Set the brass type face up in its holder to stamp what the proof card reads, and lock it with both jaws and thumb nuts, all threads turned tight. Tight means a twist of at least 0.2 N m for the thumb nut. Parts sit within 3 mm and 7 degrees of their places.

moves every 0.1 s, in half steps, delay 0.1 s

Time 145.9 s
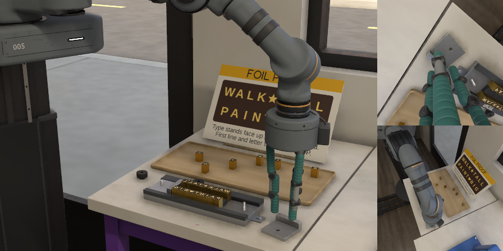C521 R548644504499600501432500427033e504536522

hold
hold
R500510500
R502520499
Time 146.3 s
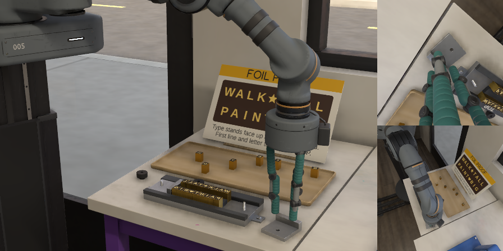C521 R549644504500600500432500427033e504537523

R500524500
R502520499
R500512500
R500504500
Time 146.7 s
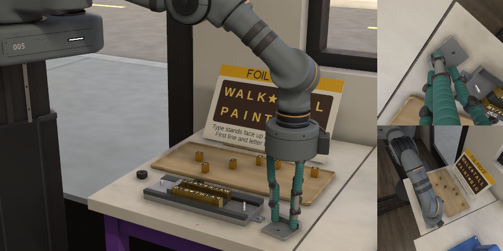C521 R549649505500600500432500427033e503542523

hold
R500500500500500500481
hold
R502502499
hold
